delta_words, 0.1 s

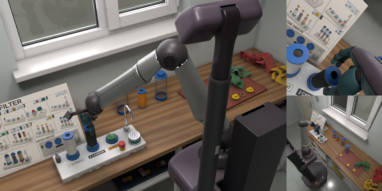R -272 910 971, -1 100 -2, -48 1 88, 56, tips 15 11 124, 24 82 125, 7 82 125, -10 41 61, -22 40 56. Base. Camera 1868, -2 61 79, 100 4 0

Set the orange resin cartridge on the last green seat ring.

R right 1 up 19 away 1 open 1t500499500i500500500m499501500r500500504l501499502 B500500500
